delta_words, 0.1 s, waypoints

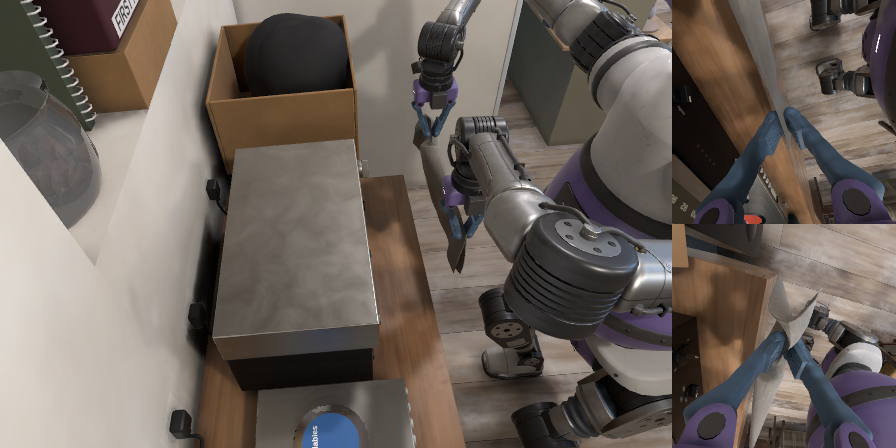R 172 679 878, 0 100 0, 100 0 6, 2. L 190 678 579, 0 100 0, 100 0 6, 3. Camera 850, -5 75 66, 100 6 0

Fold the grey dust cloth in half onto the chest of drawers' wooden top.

R right 12 down 69 away 15 tipnear 3 ccw 3 close 2 L right 12 down 69 away 16 tipaway 0 close 2
